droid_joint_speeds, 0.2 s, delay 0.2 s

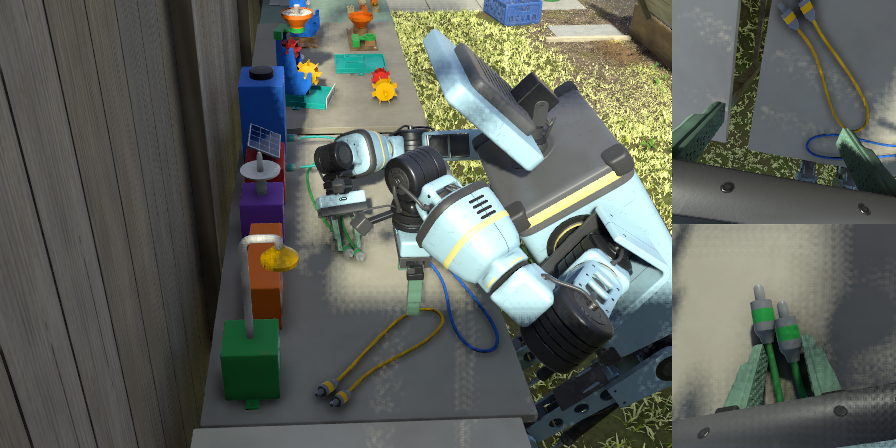R joints 95 43 -55 102 101 -85 -51, 503 -136 816, -15 57 -81, 97 23 -1, 35. L joints 159 61 -88 106 116 -115 51, 430 336 1055, 0 0 -100, 0 -100 0, 110. Torso joints 280. Base. Camera 583 1312 1802, -3 -84 -54, -100 4 0

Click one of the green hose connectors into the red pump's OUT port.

[0.03, -0.07, -0.01, -0.03, -0.02, -0.01, 0.04, 0.68, 0.00, 0.00, 0.00, 0.00, 0.00, 0.00, 0.00, 0.00, 0.000, 0.000, 0.000, 0.00]
